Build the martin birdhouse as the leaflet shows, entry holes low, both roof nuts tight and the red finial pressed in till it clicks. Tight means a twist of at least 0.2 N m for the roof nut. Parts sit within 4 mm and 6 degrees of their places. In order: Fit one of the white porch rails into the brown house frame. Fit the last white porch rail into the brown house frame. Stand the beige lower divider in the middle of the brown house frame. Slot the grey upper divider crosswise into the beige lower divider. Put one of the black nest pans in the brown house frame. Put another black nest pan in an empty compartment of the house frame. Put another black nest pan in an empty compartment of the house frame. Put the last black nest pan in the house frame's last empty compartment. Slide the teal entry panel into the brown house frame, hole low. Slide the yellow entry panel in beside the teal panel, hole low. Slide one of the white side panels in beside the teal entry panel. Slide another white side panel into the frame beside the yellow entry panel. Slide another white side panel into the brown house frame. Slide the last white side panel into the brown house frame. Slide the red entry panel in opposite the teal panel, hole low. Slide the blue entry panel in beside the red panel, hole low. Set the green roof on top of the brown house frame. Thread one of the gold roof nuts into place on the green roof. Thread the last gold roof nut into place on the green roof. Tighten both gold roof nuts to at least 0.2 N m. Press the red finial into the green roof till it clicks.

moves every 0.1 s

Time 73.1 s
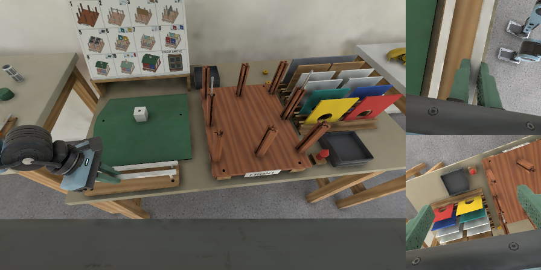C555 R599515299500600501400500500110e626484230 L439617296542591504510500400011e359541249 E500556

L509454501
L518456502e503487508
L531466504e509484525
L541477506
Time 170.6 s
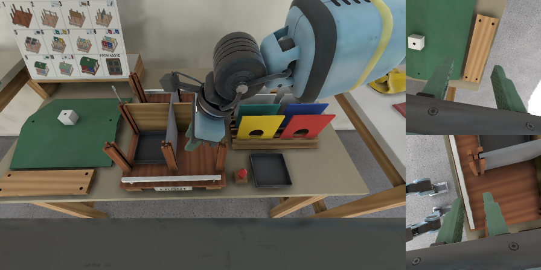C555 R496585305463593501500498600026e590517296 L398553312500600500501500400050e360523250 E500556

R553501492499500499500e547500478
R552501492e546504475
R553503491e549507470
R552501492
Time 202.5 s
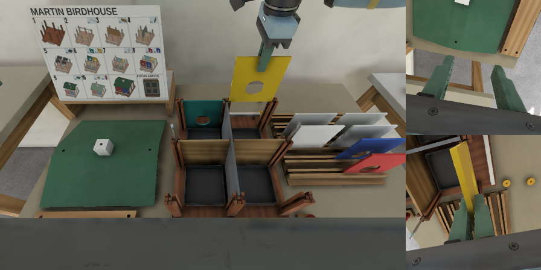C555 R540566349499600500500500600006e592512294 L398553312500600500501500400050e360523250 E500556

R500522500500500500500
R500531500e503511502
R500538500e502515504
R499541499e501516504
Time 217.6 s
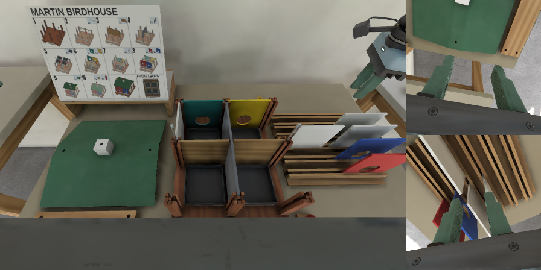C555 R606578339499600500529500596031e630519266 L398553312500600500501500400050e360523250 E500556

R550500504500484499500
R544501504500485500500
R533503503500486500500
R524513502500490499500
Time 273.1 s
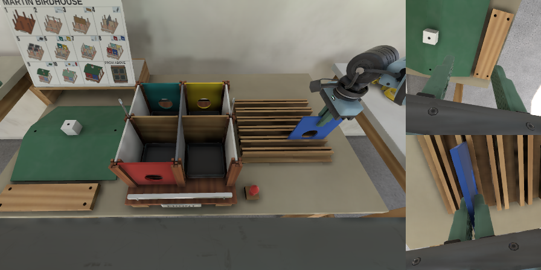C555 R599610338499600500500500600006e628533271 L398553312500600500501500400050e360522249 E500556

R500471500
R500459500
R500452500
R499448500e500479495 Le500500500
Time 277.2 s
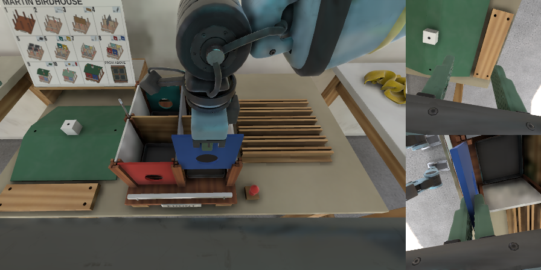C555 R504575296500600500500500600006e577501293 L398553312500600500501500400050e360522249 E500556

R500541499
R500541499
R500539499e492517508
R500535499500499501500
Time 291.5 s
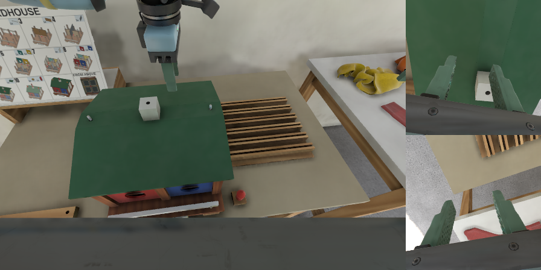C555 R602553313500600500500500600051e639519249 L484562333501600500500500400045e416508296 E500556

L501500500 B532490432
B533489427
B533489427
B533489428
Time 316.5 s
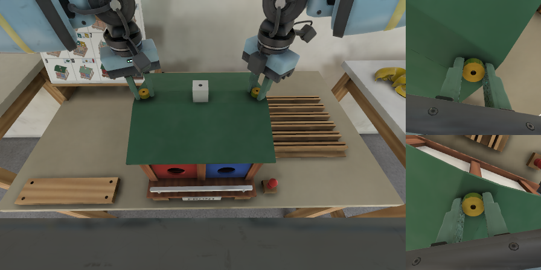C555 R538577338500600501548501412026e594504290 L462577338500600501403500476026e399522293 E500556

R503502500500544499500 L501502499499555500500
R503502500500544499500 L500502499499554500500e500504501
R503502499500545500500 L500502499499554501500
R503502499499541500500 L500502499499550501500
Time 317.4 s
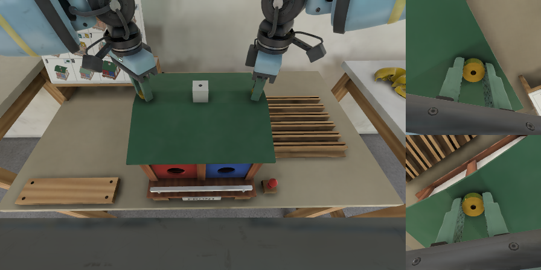C555 R538577338500600500469500405026e591500288 L462578338500600501427500568026e398525294 E500556

R503502499500500499510 L500502499500500501509
hold
hold
R499499500500487500500 L500500500500488500500
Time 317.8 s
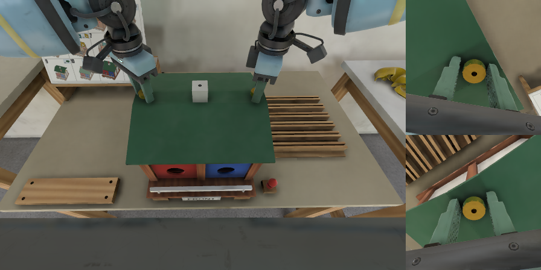C555 R538578338500600500469500405036e591500288 L462578338499600501427499568035e398525294 E500556

R497499501500464500500e502505502 L501499500500465500500e501495499
R498500501500449500500 L501499500500450500500
R499500500500444500500 L501499500500446500500
R500500500500443500500 L501500500500444500500e501493499
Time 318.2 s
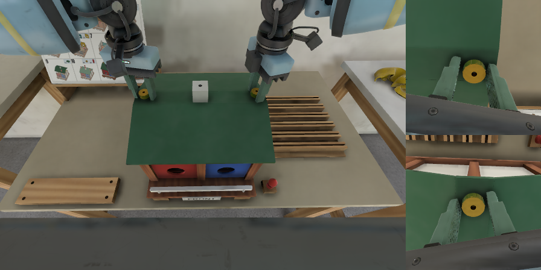C555 R538578338500600501537501407036e593504290 L462578338499600500400499509035e399524294 E500556

R500500500500444500500 L500500500501444500500
R500500499500443500500 L500500500501444500500
R500500500500444500500e505508501 L500500501500445500500
R500500500500444500500 L500500501500446500500e502494500
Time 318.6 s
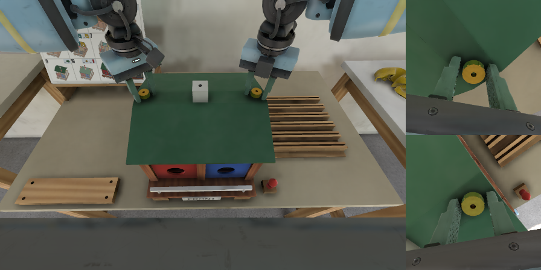C555 R538577338499600500595501468036e596508291 L463578338499600500428500431035e399521293 E500556

R500500500500444500500 L500500500500445500500
R501501500500444500500 L500500500500445500500
R501501500501443500500 L499500500501445500500e502492499
R500500500501443500500 L499500501501444500500
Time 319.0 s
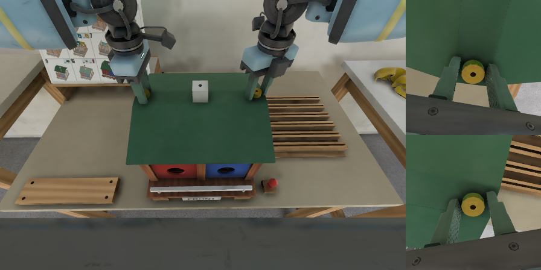C555 R538578338499600500586501551036e598513291 L462578338500600500504500400035e400518293 E500556

R500499500500444500500 L500500500500445500500
R500501500500444500500e501507502 L500501500500445500500e502494499
R500501501500443500500 L500500500500444500500
R500500501500443500500 L500500499500445500500
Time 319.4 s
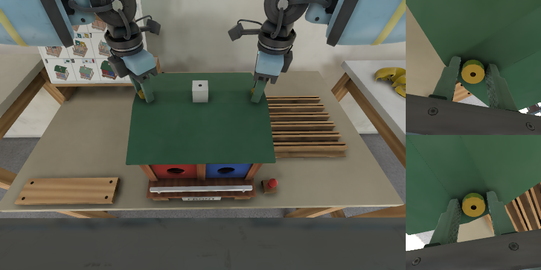C555 R538578338499600500517500599036e599516292 L462578338500600500578500437035e400515292 E500556

R500499500500443500500 L499499500500445501500e503490498
R500500500500444500500 L500500500500445501500
R500500500500443500500e499505502 L500500500500444500500
R499501500500443500500 L500500500500445500500
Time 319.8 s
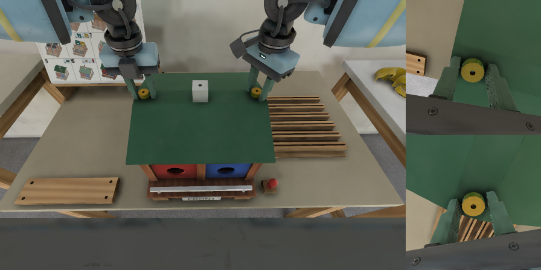C555 R538577338499600499436500576036e599519293 L462578338500600500599500516035e401511291 E500556

R499500500500443500500 L500499500500445500500
R500501500500444500500e500504501 L500501499500445501500e504489497
R500500500500443500500 L500500499500444501500
R500499500501443500500 L500499500501444500500
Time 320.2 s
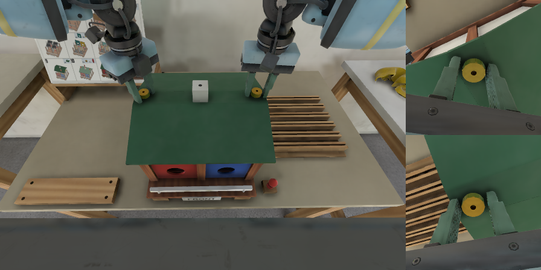C555 R538577338500600499400500500036e599522293 L462578337500600500553500585035e403507290 E500556

R499500500500443500500 L500500500501445500500
R499500500500457500465 L500501500500458500465
R500501500500479500500 L500500500499480500500
L500500500500495500500
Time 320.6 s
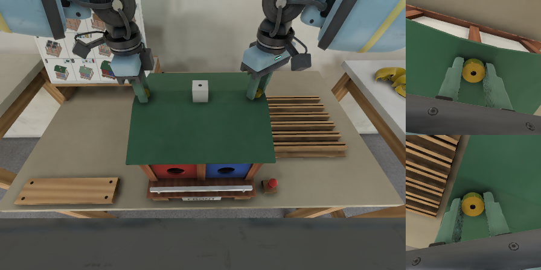C555 R538577338500600499419499442026e599524294 L462578338500600500496500600026e404504289 E500556

hold
R500500500500514500500e499495499 L500500499500513500500e501499500
R500500500500537500500 L500500499499536500500
R500500500500553500500 L500500499499552500500
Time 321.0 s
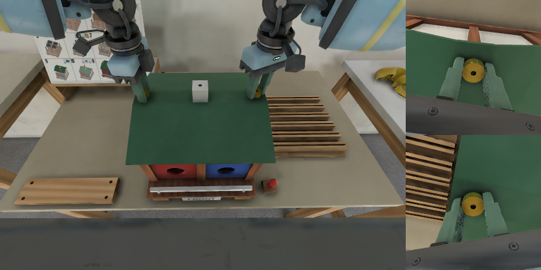C555 R538577338500600499406500465026e599523293 L462578338500600500520500598026e404505290 E500556

R500500500500558500500e499493499 L500500499500557500500
R500500499500558500500 L500500500500557500500
R500500499499557500500 L500500500499556500500
R500500499499558500500 L500500500499556500500
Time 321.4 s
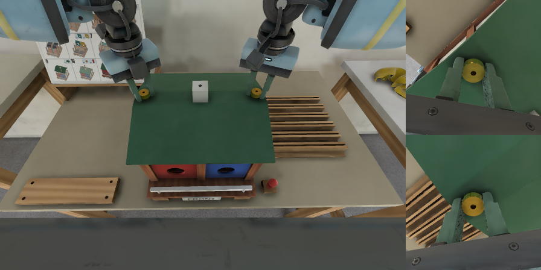C555 R538578338500600499409500541026e599521293 L462578338500600500582500557026e402510291 E500556

R500500499500559500500e499492499 L500500500500557500500e498508502
R500500499500558500500 L500500500500556500500
R500500499500558500500 L501500500499556500500
R499500499500558500500e499492498 L501500500499556500500
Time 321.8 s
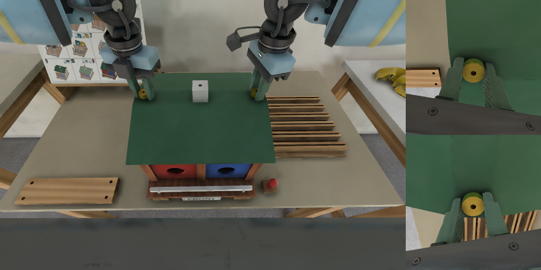C555 R538577338499600500485500599026e599518292 L462578338500600500594500465026e401514292 E500556

R499500499500558500500 L501500500500557499500e498506501
R499500499500558501500 L501500500500557499500
R499500500500558501500 L501500500499556499500
R499500500499558500500e498490497 L502500500499557499500
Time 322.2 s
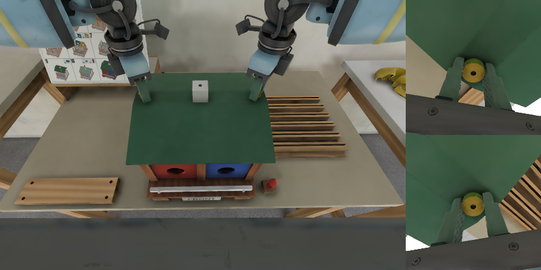C555 R538578338499600501567500574026e599514292 L462578338499600500534500406026e400517293 E500556

R499500500499558500500 L502500500500557499500e500506502
R499501500500559500500 L502500500499556499500
R499501500500558500500 L502500500499556499500
R500501500500558500500 L502500499499556499500e498504500
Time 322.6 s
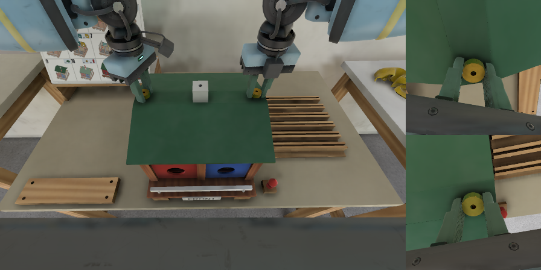C555 R538578338500600500600500494026e597510291 L462578338499600500451500413026e399521293 E500556

R500501500500558500500e494489498 L502500499499557499500
R500501500500558500500 L502500499499557500500
R500501500500559500500 L502500499499557500500
R500501500500559500500e493488497 L501500499499557500500
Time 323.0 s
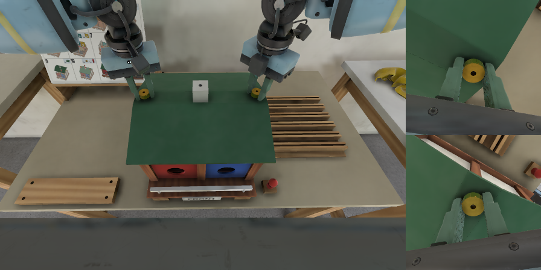C555 R538577338500600500567500426026e594505290 L462578338499600501404500470026e399523293 E500556

R500501500500557500500 L501500499499556500500
R501501500500557500500 L501500499499556500500e501502501
R501501500500559500500 L501500499499557500500
R501501500500545500500 L501500499500544500500
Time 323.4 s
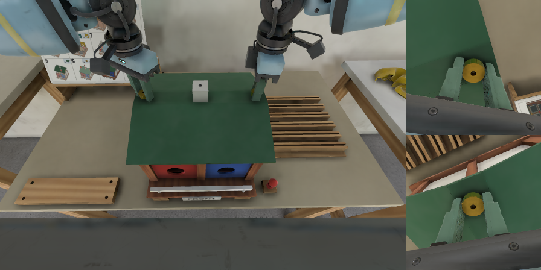C555 R538578338500600500484500401026e591500289 L462578338500600501415499553026e399524294 E500556

R501501500500521500500 L501500499500520500500
L501500499499505500500
hold
hold
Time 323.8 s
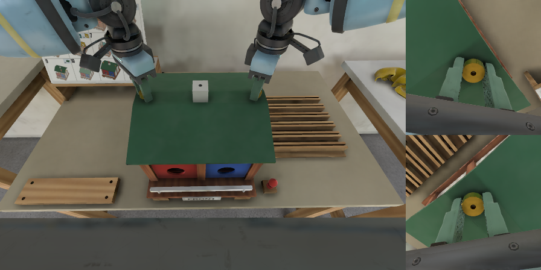C555 R538578338500600500455500411026e590499288 L462578338500600501434499575026e399525294 E500556

R501501500500499500515 L501500499500500500515
R501501500500499500509 L501500499500500500509
hold
hold
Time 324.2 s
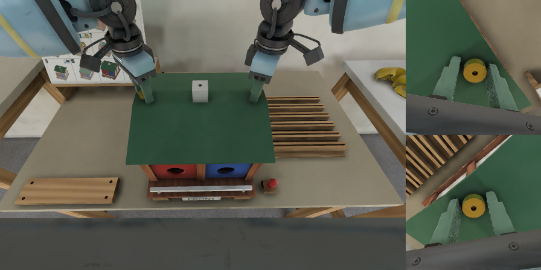C555 R538578338500600500456500410035e590499289 L462578337500600501435499576035e398525294 E500556

R499499500500487500500 L500500500500487500500
R499499500500463500500 L500500500500464500500
R500500500500447500500 L500500500500448500500e500495499
R500501499500443500500e507508501 L500500500500444500500
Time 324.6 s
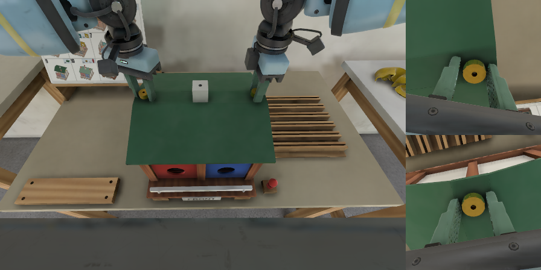C555 R538578338500600500513500401035e592502289 L462578337500600500404499527035e399524293 E500556

R500500499500442500500 L501500500500444500500
R500499500501441500500 L500500500501444500500e501493499
R500500500500442500500 L500500500501444500500
R500500500500442500500 L500499500500444500500
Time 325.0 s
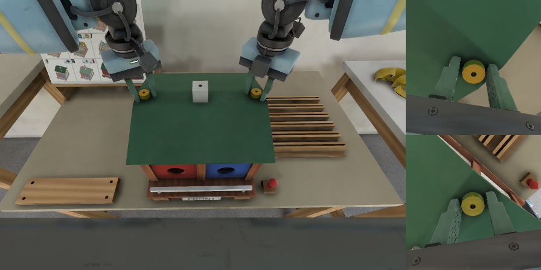C555 R538578338500600501579500439035e595507290 L463578338499600501411500454035e399522293 E500556

R500501500500443500500 L500500501500444500500e502494500
R500500500500442500500 L500500501500443500500
R500500500500442500500 L500500500500444500500
R500500501500442500500e504507500 L500500500500444500500e501493500
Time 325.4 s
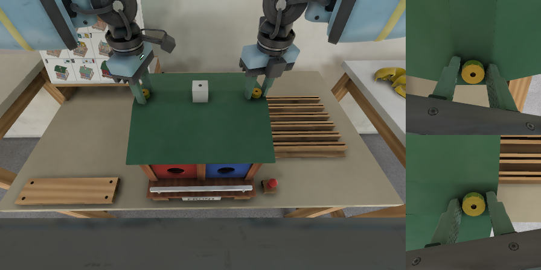C555 R538578338499600500594501534035e597512291 L463578338500600500487500401035e400519293 E500556

R501500500500442500500 L499500501501443500500
R500500500500442500500 L499500500501443500500
R500500500500442500500 L500500500500444500500e502493499
R500500501500441501500 L500500500500444500500
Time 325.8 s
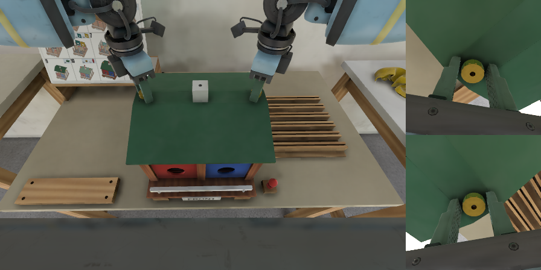C555 R538577338499600500533501594035e598516292 L462578338500600500567500426035e400516292 E500556

R500500501500441501500e501505501 L500500500500443501500
R500501500500442500500 L500500500500443500500
R499500500501442500500 L500500500500444500500e503490498
R500500500500442500500 L499500500500444500500
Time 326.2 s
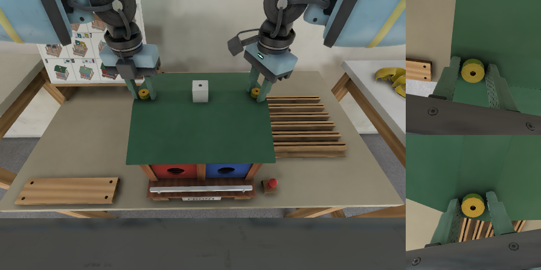C555 R538578338499600499447500585035e599518293 L462578338500600500600500503035e401513292 E500556

R500500500500442500500 L500499500500444501500
R500501500500442500500 L500500499500444501500
R500500500501441500500e500504501 L500500500501443500500e503489497
R499500500500441500500 L500500500501443500500
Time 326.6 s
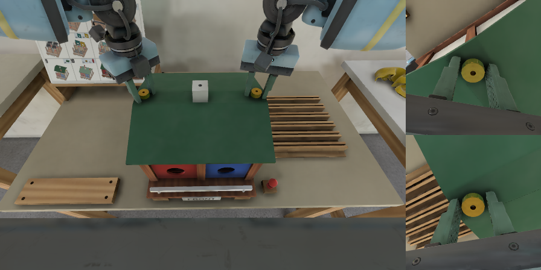C555 R538578338499600499403500523035e599522293 L462578338500600500571500571035e402509291 E500556

R499500500500442500500 L500500499500444500500
R500500500500443500500 L500500499500445500500
R500500500501455500465e500501500 L500500500500456500465e505489497
R500500500500479500500 L500500500500479500500
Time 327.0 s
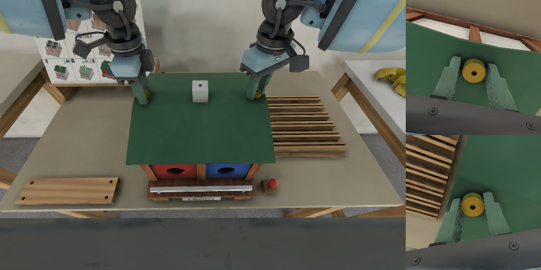C555 R538578338500600499418500443026e599524294 L462578338500600501496499600027e404504290 E500556

R500499500500495500500
hold
R500499500500513500500 L500500499499514500500
R500500500500537500500 L500500499499536500500
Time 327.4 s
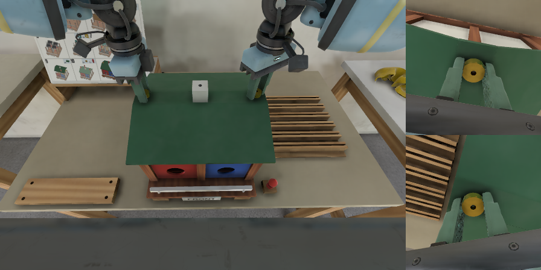C555 R538578338500600499410500456026e599523294 L462578338500600500511500599025e404504290 E500556

R500500500500553500500 L500500499500551500500
R500500500500557500500e499492499 L500500499500556500500
R500500500500558500500 L500500500499557500500
R500500500500558500500 L500500500499556500500e496510502
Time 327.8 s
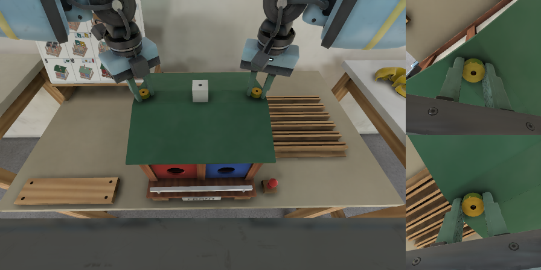C555 R538577338499600499409500540026e599521293 L462578338500600500582500557025e402509291 E500556

R500500499499558500500 L500500500499556500500
R500500499499558500500 L500500500499556500500e497507501
R500500499500558500500 L500500500499556500500
R500500499500558500500e500493498 L501500501500556500500
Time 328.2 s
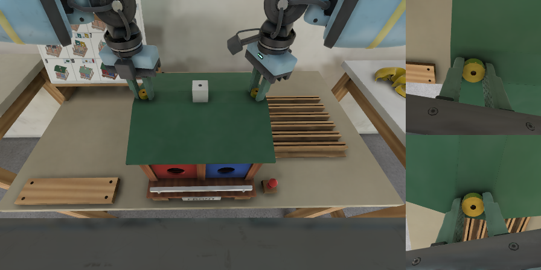C555 R538578338499600500463500593026e599519292 L462578337500600500599500486025e401513292 E500556

R499500499499558500500 L501500501500557499500
R499500499499558500500e498491498 L501500501499556499500
R499500499500558500500 L501500501499556500500e501505502
R499500499500558500500 L502500500500556499500
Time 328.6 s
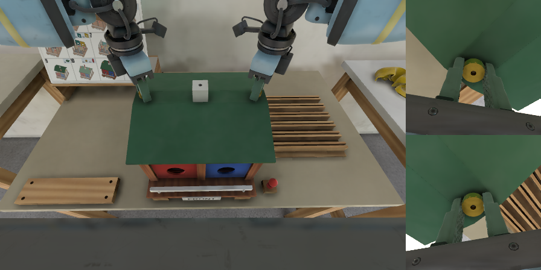C555 R538578338499600500549500587026e598515292 L462578338499600500554500416025e400516292 E500556

R499500500500558501500 L502500500500557499500
R499500500500558501500 L502500500499557499500
R499500500500558501500e496490498 L502500500499556499500e499505502
R499500500500558501500 L502500500499556499500
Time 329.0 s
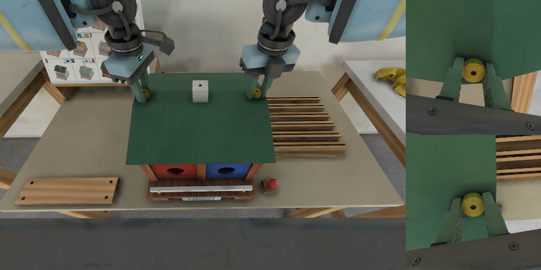C555 R538578338500600501600500505026e597511291 L462578338499600501460500408025e399519293 E500556

R499500500500557501500 L502500499499556499500
R500500500500557501500e495489498 L502500499499556500500
R500500500500558500500 L502500499499557500500
R500500500500559500500 L502500499499557500500e501502501
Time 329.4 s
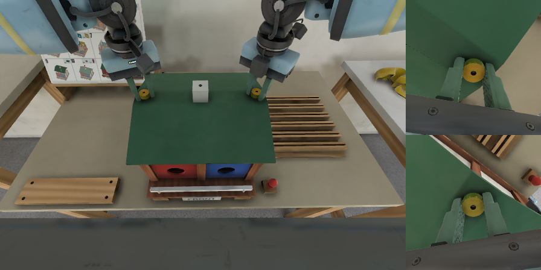C555 R538578338500600500567500426026e595507290 L462578338500600501404500471025e399522293 E500556

R500500500500558500500 L502500499499556500500
R500500500500558500500 L501500498499556500500
R500500500500558500500 L501500498499557500500
R501500500500558500500e492487496 L501500498499556500500
